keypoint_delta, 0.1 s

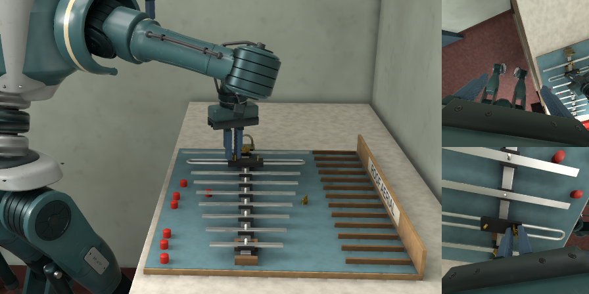R 30 504 1327, 0 100 1, -93 1 -36, 12. L -226 227 1535, 0 100 0, 82 0 -57, 110. Base. Camera 564, 0 34 94, 100 0 0

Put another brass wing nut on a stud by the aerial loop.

R500501500487500497510499503
